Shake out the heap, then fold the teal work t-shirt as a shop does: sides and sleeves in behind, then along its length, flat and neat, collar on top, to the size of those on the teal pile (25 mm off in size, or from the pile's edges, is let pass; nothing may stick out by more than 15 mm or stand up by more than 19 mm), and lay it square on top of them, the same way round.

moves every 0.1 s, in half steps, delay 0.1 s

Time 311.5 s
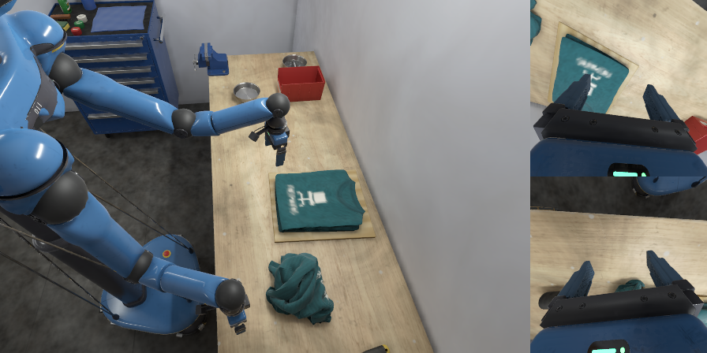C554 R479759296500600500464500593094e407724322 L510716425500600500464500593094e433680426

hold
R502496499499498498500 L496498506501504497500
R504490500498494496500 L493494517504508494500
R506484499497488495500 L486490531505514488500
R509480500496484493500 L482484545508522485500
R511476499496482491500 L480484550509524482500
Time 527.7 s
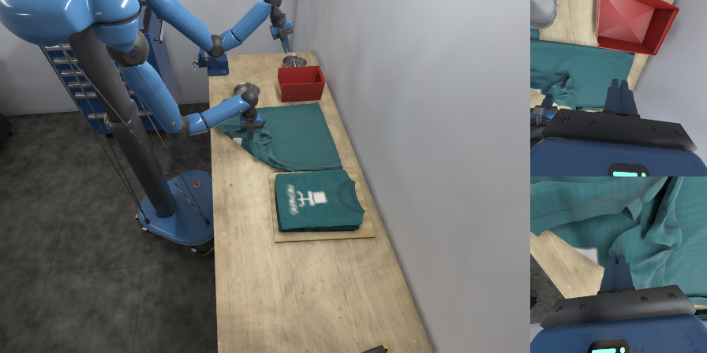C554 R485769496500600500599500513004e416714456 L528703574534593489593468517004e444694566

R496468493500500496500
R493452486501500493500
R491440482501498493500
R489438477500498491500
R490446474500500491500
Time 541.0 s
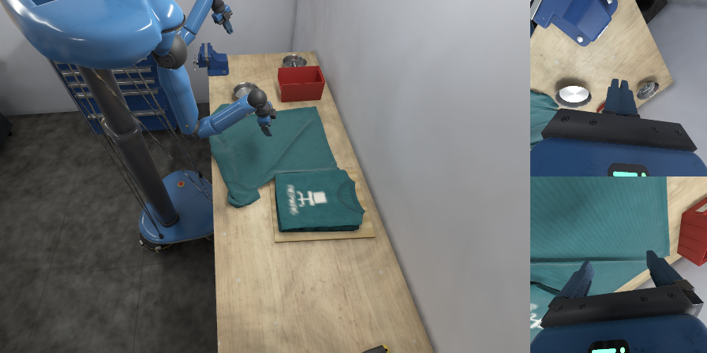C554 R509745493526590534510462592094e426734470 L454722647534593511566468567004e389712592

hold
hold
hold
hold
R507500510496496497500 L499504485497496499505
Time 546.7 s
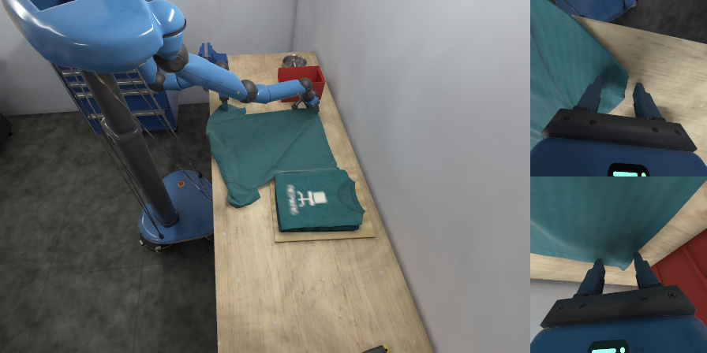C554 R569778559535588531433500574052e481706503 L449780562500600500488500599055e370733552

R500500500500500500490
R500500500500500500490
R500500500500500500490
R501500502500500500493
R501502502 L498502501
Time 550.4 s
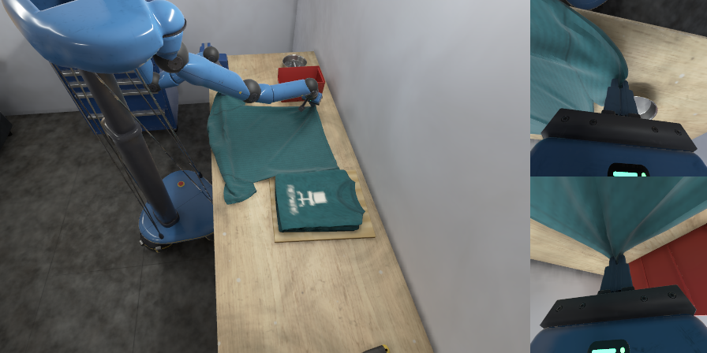C554 R569772563524585547411500546003e484704501 L448762568519598502488500599005e365734552

R497482521502480499500 L495466531501500484500
R497484521502482499500 L496468533502500486500
R498486519502486499500 L498474528503500488500
R498490514502488499500 L497482521502500490500
R497494508 L498490510
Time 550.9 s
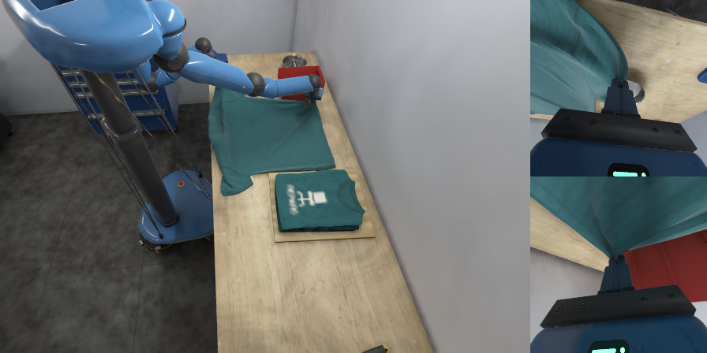C554 R568768568517583552405500531003e489698503 L448753576533594504488500599005e361735553

hold
hold
hold
L498500501
hold
hold
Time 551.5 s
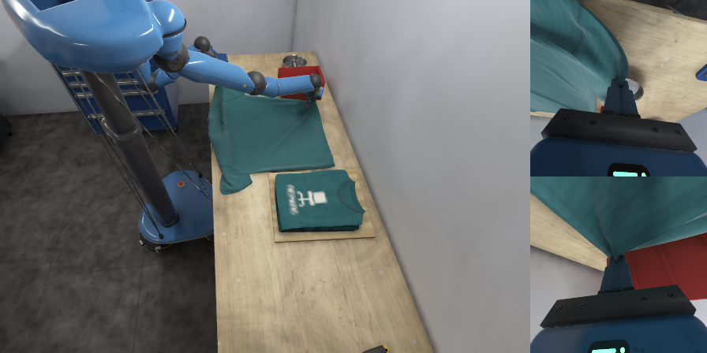C554 R568768569516583553404500529003e490696504 L448752576534594504488500599005e360735553

hold
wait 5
R500496500 L499498503503504501500
R499492503 L498496505504510500500
R498490505502498499500 L497494508506518499500
R498486505 L498492510507522501500
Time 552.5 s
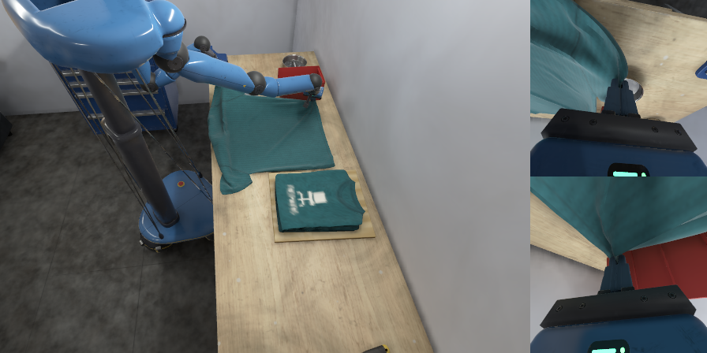C554 R568767569516583553404500529003e489697504 L447752577534594504494498600005e360735553

R498486505502498499500 L496490511510524502500
R498486505502498499500 L496490511510526502500
R496486506503498501500 L496492511509526500500
R499486507 L497492512509524500500
R499486507502498499500 L497490512510524502500
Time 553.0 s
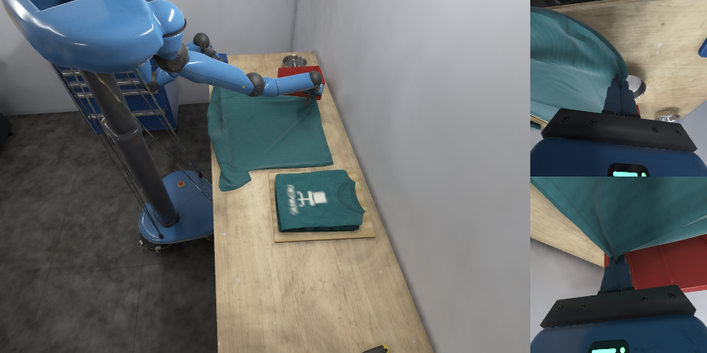C554 R568763570516582555404500528003e488698503 L447750580534594504515490598005e362735554

R496486506 L498490510510524502500
R496486506502498499500 L498490510510524502500
R498486505502498499500 L496490511509524500500
R500488504502498499500 L498492510507520501490
R499492503 L498496505505514502500
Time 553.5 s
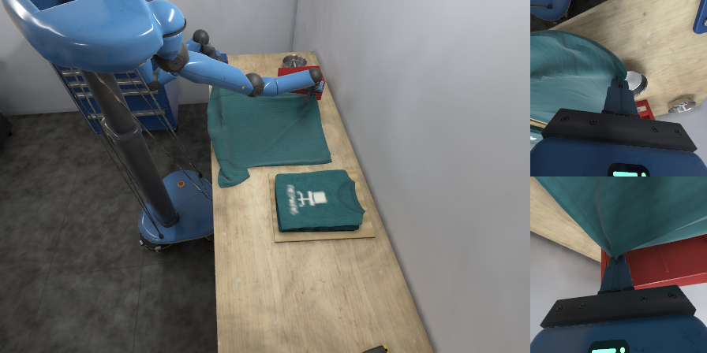C554 R567759572516581556404500526003e488699504 L446747583534594505539481590005e363735555

L497498504
L498498501500502500500
hold
hold
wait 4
R499498498 L499496494497498499500
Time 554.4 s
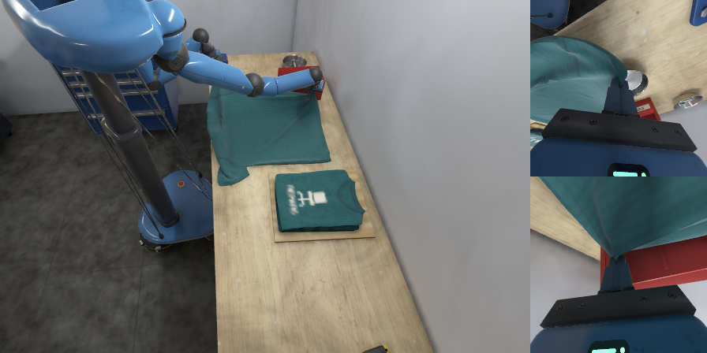C554 R567759573515581557403500526003e488699504 L446747584534594504543481588004e364735555

R500498496500502500500 L502492486492496497500
R500500491500504500500 L502488477489492496500
R501500488498504501500 L501484470487488495500
R501500488498504501500 L503484465484486494500
R501500488498504501500 L504486467481488494500
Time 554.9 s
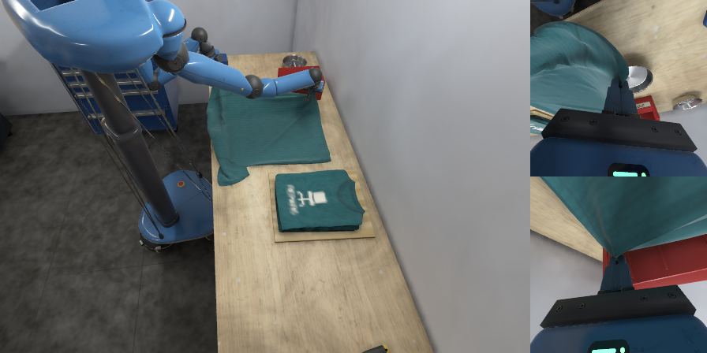C554 R567759571517581556404500529003e487700503 L446744578537593498535487593004e363735555

R500502487498504501500 L504486467482488495500
R501500488498504501500 L503486465482486495500
R501500488498504501500 L503488465484486494500
R501500488498506501500 L503490465484488494500
R500500487 L505490464481488494500
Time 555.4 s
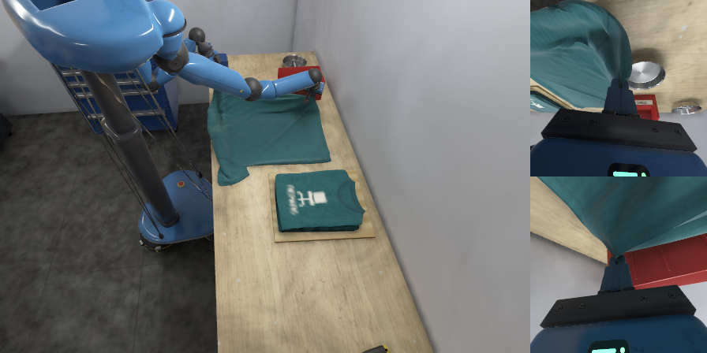C554 R568759567518582553406500533003e486702501 L448741569542590489523501597004e362735554

R500500487500504500500 L505490464481486494500
R502500486498506501500 L504492462481488498500
R502502486498506501500 L504494462482490500500
R502502486497504499500 L504494462479490499500
R501504484497504499500 L504494462479490499500
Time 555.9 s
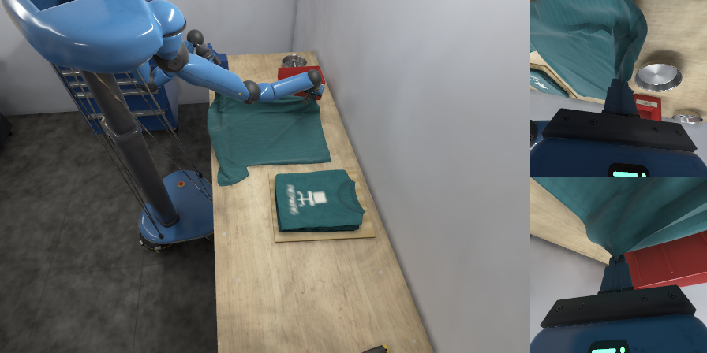C554 R568760564521583551407499538003e484705500 L449739559547586479512517598004e360735553

R501504484498506501500 L503494461480490501500
R503504483498506501500 L505494460480490501500
R503506483498506501500 L505494460479490499500
R501506484498506501500 L504496458479490499500
R501506484 L504496458479490499500
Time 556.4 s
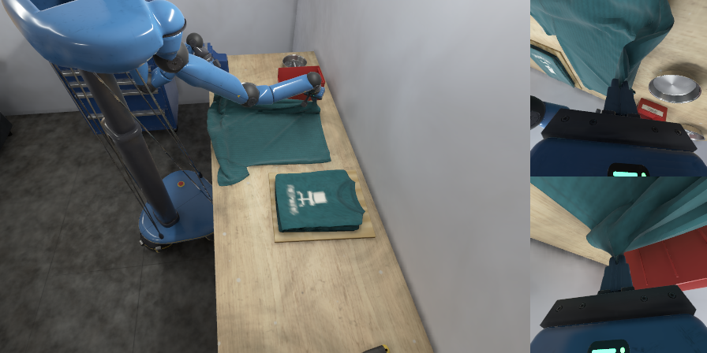C554 R569761559523584549410500543003e483707498 L450737548550581468503536593004e358735551

R501506484500504500500 L505496460480492501500
R501508484498506501500 L504500458482496504500
R503508483498506501500 L501508457484500508500
R502510481500506500500 L503516456486502509500
R502512481500506500500 L505522455487504511500
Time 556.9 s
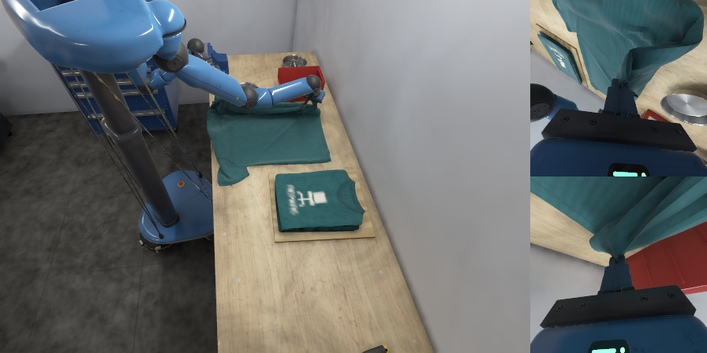C554 R569763555525585547412500547003e482709496 L451738536548576457497550586004e356736551

R502514481498506501500 L504528454486504511500
R504512480 L504532454486504511500
R502514481500504500500 L505536455487504511500
R502514481500506500500 L507536454486504509500
R502514481498506501500 L505536455485504510500
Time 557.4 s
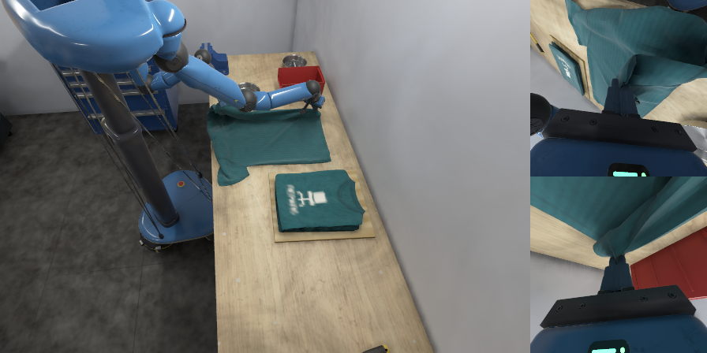C554 R570767549526585545414499551003e481711494 L453747523538575446494560580004e358735550

R501512484498506501500 L503536456486504511500
R501512484500506500500 L504536458489504510500
R502512486500506500500 L505534460493504508500
R502510486500506500500 L503534461495506507500
R502510486498506501500 L503534461496506506500
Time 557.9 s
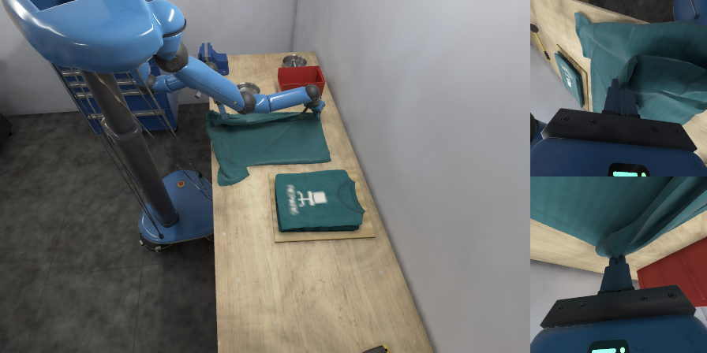C554 R571771545528586543417499556003e480712492 L455757511529572437491567574004e360735549

R502510486498506501500 L504534462496506506500
R500510487498506501500 L504534462496506506500
R500510487 L502536463496508506500
R501510488500504500500 L503536465496508506500
R502508490500506500500 L502528472496504506500
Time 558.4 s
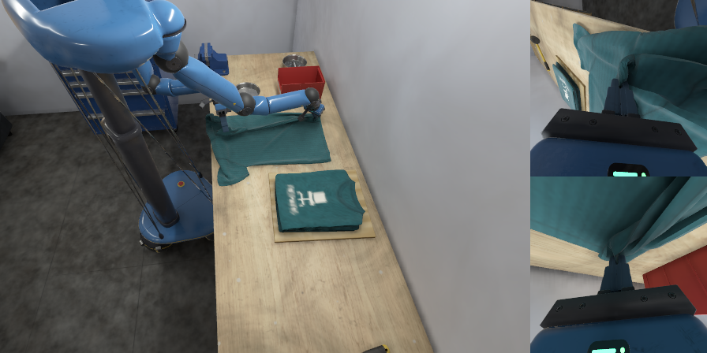C554 R571774541530586541420500559003e479713491 L456768501520572434492569572004e364735548

R501504493 L502520481498502505500
L500510491
R500500500
hold
hold
hold
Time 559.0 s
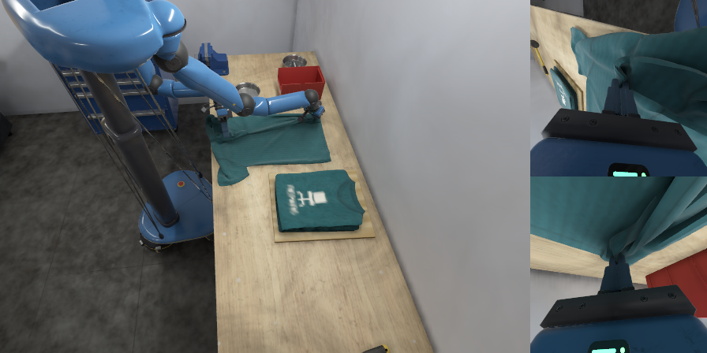C554 R571775540531586540421500561003e479714490 L456771497517572433491569572004e367734547

R500500500500508500500 L499502498
R500500500500516500500
R502500499498526501500 L499504498
R502500499498532501500 L501504497
R502502499500534500500 L501504497
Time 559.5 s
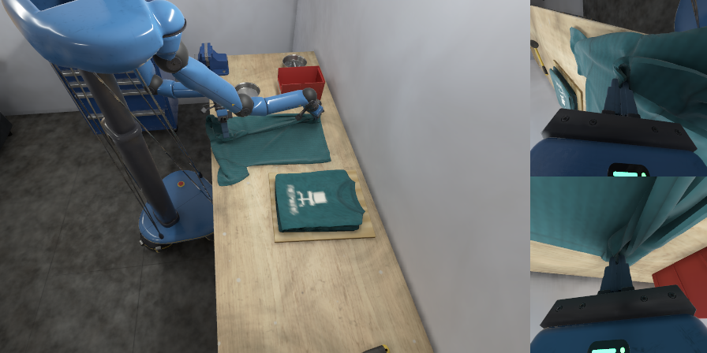C554 R572775540535587535431499572003e477715491 L456772497517572433491569572004e367734547

R502502499500534500500 L500504500
R501502497498534501500 L500504500
R502500499498534501500 L501506497
R502500499500534500500
R499502498500534500500 L499504498
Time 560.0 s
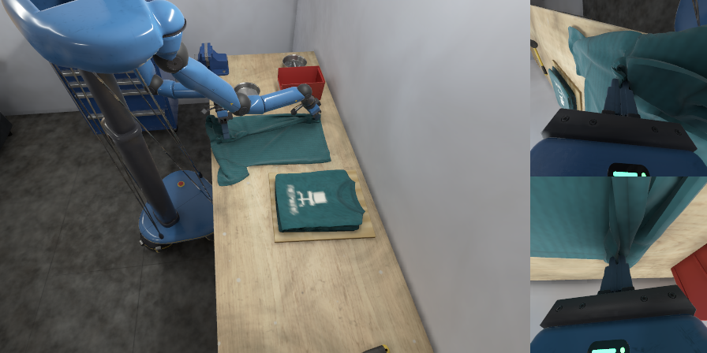C554 R572775540544587521457500590003e474716494 L456774497517572433491569572004e367734547

R499502498498536501500 L499506498
R501500497498536501500 L499506498497500499500
R499500498501534502500 L501504497
R499502498501534502500 L501504497
R499502498498534501500 L499504498
